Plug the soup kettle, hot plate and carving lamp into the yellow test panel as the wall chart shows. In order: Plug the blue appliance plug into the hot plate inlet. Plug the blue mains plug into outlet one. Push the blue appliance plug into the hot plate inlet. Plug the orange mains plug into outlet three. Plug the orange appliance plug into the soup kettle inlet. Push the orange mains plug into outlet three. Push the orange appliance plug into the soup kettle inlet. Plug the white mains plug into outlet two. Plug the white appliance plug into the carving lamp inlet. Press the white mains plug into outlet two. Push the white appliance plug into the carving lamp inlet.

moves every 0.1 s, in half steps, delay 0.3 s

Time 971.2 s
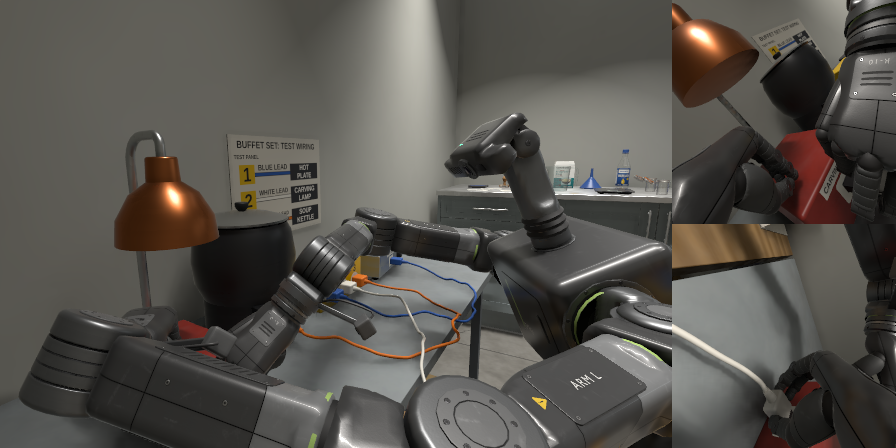C510 R462582364456587522454500411024t514527624i523566625m505566625r490543556l478542551e519539450 L439568363489587548520550416000t516457622i524449626m506450625r490458560l478460554e520553305

R504498500 Lm500501500
hold
hold
hold
L506498501
hold
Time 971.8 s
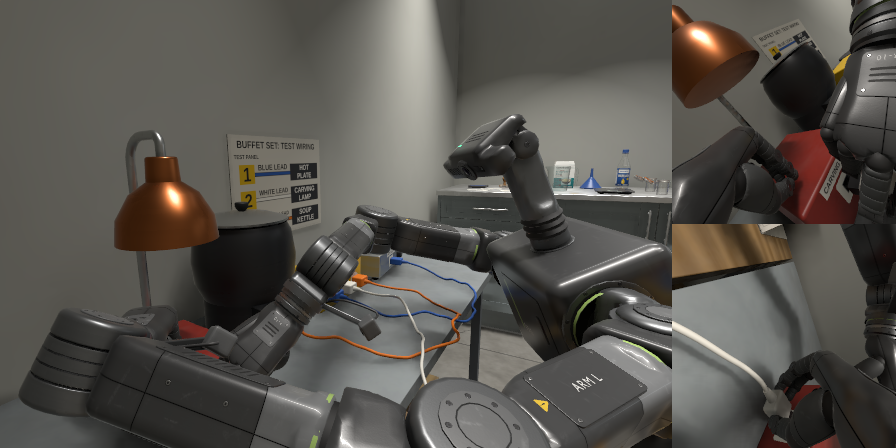C510 R463582363456587522454499411024t514527624i523566625m505566625r490543556l478542551e519537450 L439568363488587548520550416000t516457622i524450626m506451625r490458560l478460554e520553304

hold
hold
R500498502500508504500
R498500500499516506500e500512482
R498500500500514504500 Lt500498500
R498500504e497520494
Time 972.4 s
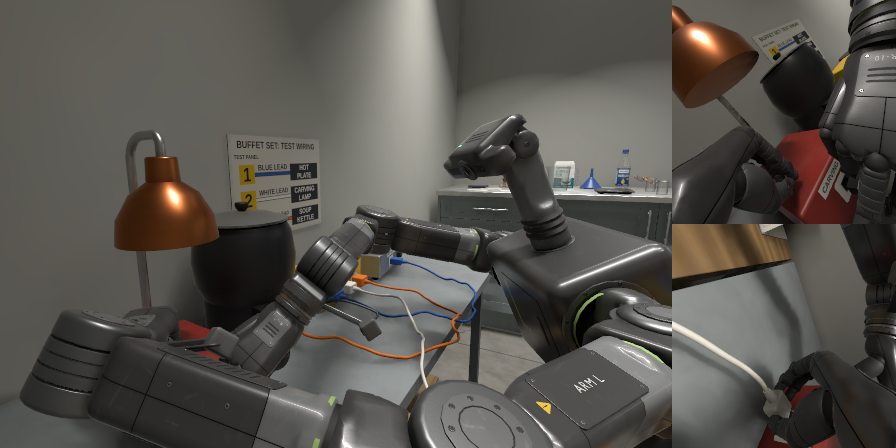C510 R463582363456587522454499411024t514527624i523566625m505566625r490543556l478542551e519537449 L439568363488587548520550416000t516457622i524450626m506451625r490458560l478460554e521554304

R493496509e496518502
R489498511 Li499502499
R489496515500498500500
R489496515500496500500
R491498515
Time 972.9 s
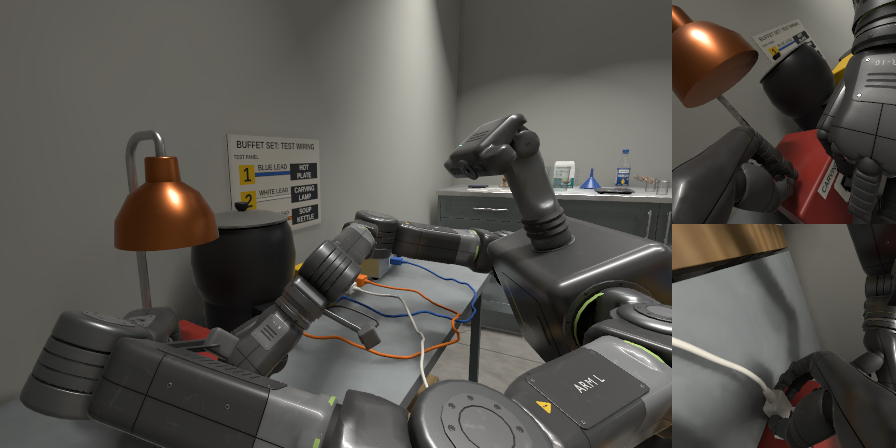C510 R462582364456586525448498415024t514527624i523566625m505566625r490543556l478542551e519540448 L439568363489587548520550416000t516457623i524449626m506451625r490458560l478460554e521554304

R491498511500498502500
R493498509500500502500
hold
hold
R485498511502500500500 L502508502
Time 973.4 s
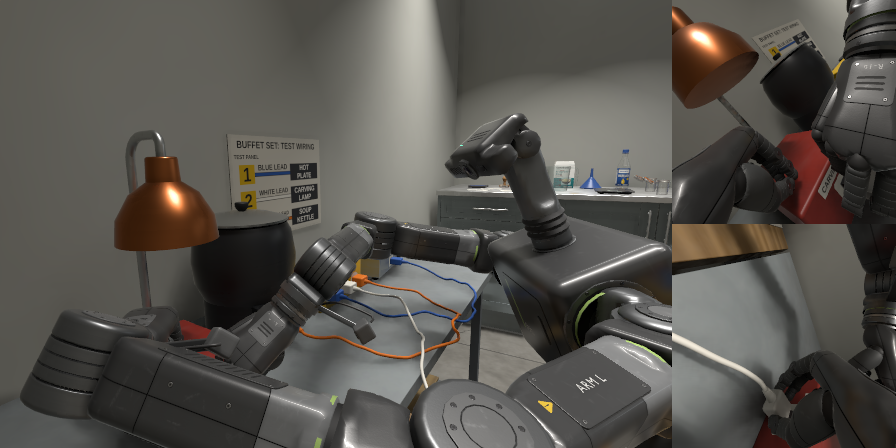C510 R461582365455586523450498413024t515527624i524566625m505566625r490543556l478542551e518541450 L439568362488587548520550416000t516457623i524449626m506451625r490458560l478460554e521553304

R479498514504500498500 L502518502
R472498520504496498500 L502522502
R472500525504494498500t500537484 L500518502m500500499
R478500522 Lt502487494i498509496m499506496r500500501l501500501
Rt502538483i497481494m500483492 Lt504476487i495515493m498513492r500500499l501500500
L499512506t505471482i495518491m498516490r500499498l500499498
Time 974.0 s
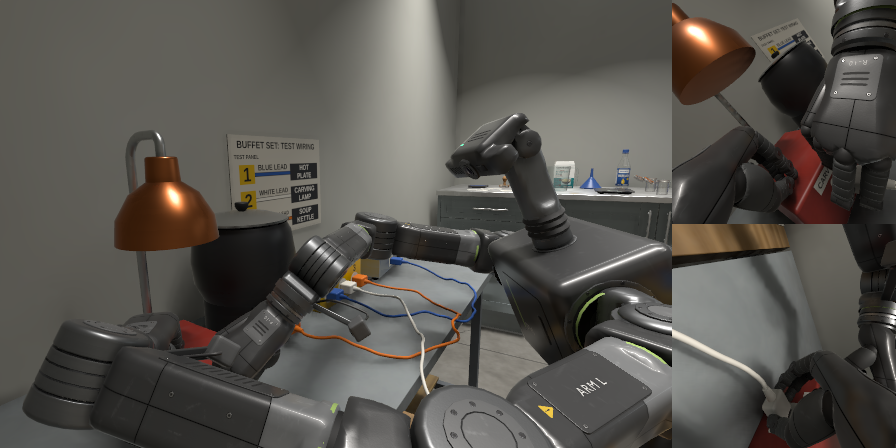C510 R459582365456587524452500412023t517527624i524566625m505565625r490543556l478542551e518541449 L440570362488587549520550416000t516456622i524449626m506450625r490458560l478460554e521555304

Lt504476487i496516493m498513493
Lt502480490i500516493m497510494r500499498
R484500517t499519494i499490497m500491496 L502506504t502485494i500513495m497508496
R489500513500502502500t499500500i500499500m500499500 L502498504t500491497i498509497m497505498r500500501l501500501
R493500509t499499500i500501500m500501500 Lt499496499i497505498m499503499r500501502l501501501
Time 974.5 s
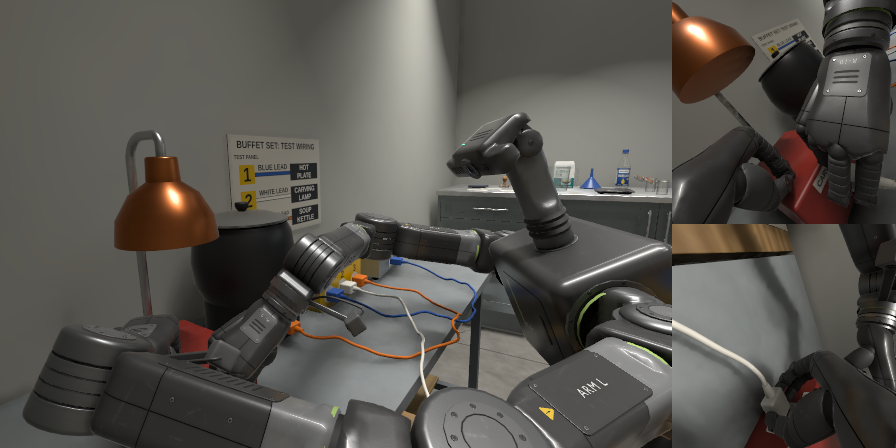C510 R458582366456587523455501411023t520528624i523567626m506565625r490543556l478542551e518542450 L439571362488586549520551416000t516453621i521447626m508451624r490458559l478459553e521555304

R502498502500500500500t498498500i500501500 L500502502t500499500i498505498m501501500r500501503l501501502
R519496488500502500500t499499500i500502500m500501500 L504506500t500498500l500501502
R536498475500508502500t500498500i500503500m500502500 Lt499496500i497506498m500503499r500501502
R549504468498514502500t498492500i500507500m500508500r500498503l500499503 L504506502t499498500m500502499l500500501
R551506467498518502500t496492500i500505500m500507500r500497504e507488465
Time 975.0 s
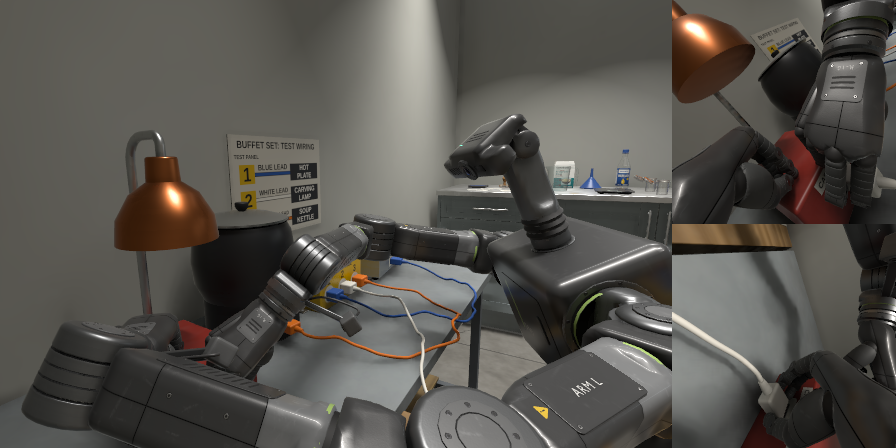C510 R457582367456587524454501411028t521525624i524569626m506567625r490543556l478542551e518542450 L439571363488587549520550416000t517452622i525448626m506451624r490458560l479460554e520555304

R538504475500516502500t495500500i500493500m500495500r500498509l501498508 Lr500500501l501500501
R521500488t496501500i500493500m500495500l501498507
Ri500493499m500494499r500500505
R500500504i500493499m500494499
R498498504m500495500 L504506502
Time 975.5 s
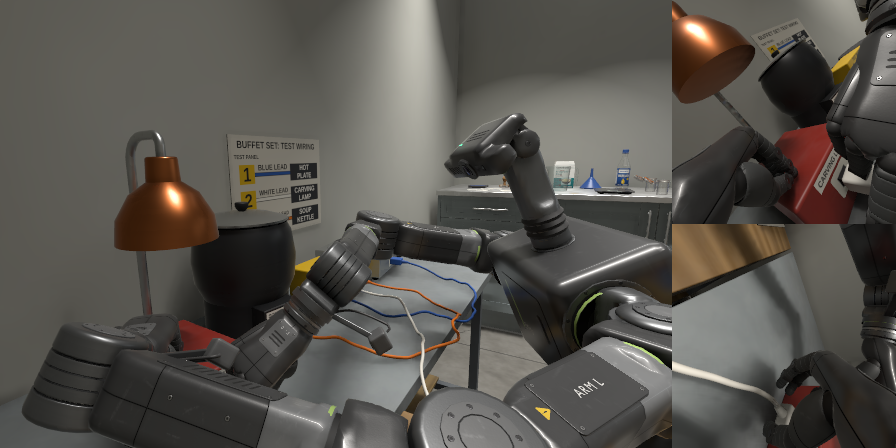C510 R467583360458586528445500417040t517518624i524573626m506573626r490540561l478540555e519539444 L439571363488586549520550416000t516451622i525446627m506449625r490459562l479460556e521555304

R498498504m500496500
R498498504i500496500m500496500
Ri500496500m500495500
R500498504i500496500
Ri500496500m500496500
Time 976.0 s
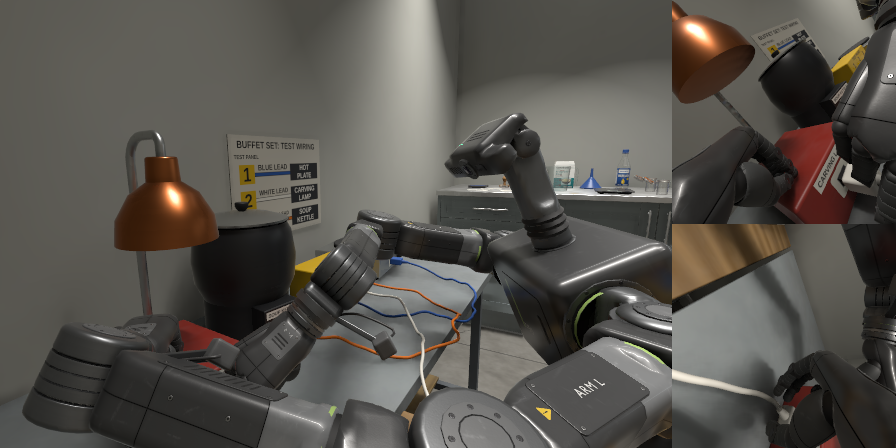C510 R467583360458586529444500417028t515520624i524562625m506563625r490540566l478539560e519539443 L439571363488586549520550416000t516451622i525446627m506449625r490459562l479460556e521555304

Ri500496500m500495500
Ri500496500
Ri500495500m500495500
Ri500495500m500495500
Ri500495500m500501500
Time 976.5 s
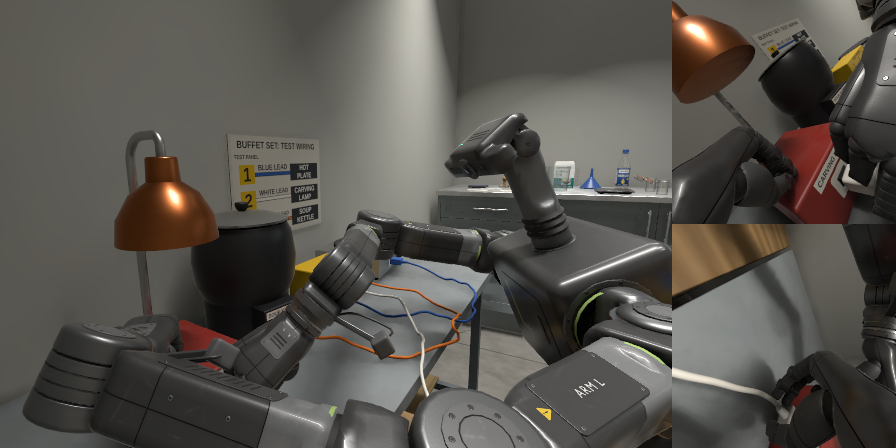C510 R467583360458586528444500417021t515520624i524556625m506556625r490540566l478539560e519539444 L439571363488586549520550416000t516451622i525446627m506449625r490459562l479460556e521555304

Ri499494499m500501499
Rt501508499i499496498m500496498
Rt501512499i498495498m500493498r500500498l500500498
Rt501512498i498495498r500500497
Rt500506499l501501498
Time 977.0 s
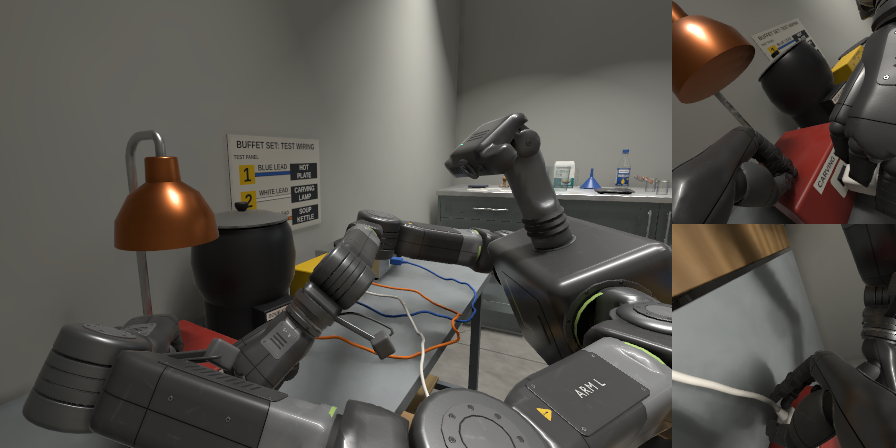C510 R467583360458586528444500417018t515520624i525552626m506554625r490540566l478539560e519539444 L439571363488586549520550416000t516451622i525446627m506449625r490459562l479460556e521555304

R499498506t500503500i499494499m499495499r500501499
R495498512r500501499
R488498517500502500500t500503500i498494498m499494499l500500499 L504508500
R482498520t500504499i498494498m500494498 L504512500
R478498526t499505499m500493498 L504516500
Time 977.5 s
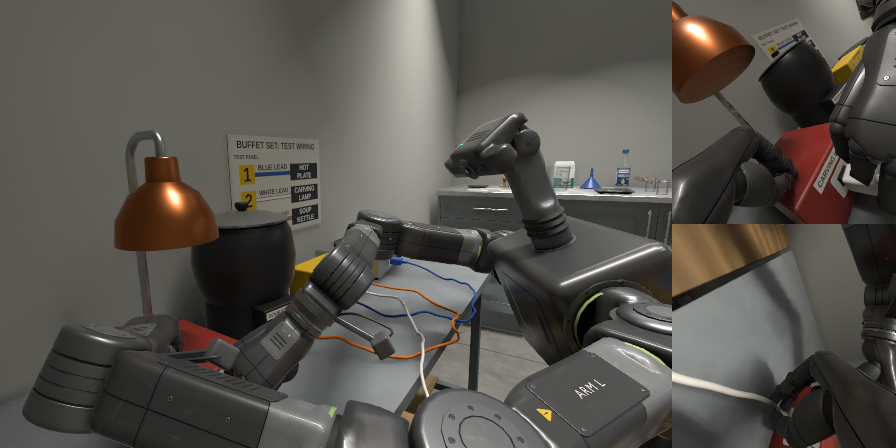C510 R466583360458586528444500417004t516531623i524550626m506550625r490540563l479540557e519539443 L439571363488586549520550416000t516451622i525446627m506449625r490459562l479460556e521555304

R475500530502504502500 L506520499
R471500531 L508520499
R467502535502506502500 L508522497
R464502539 L506524497
R464500541
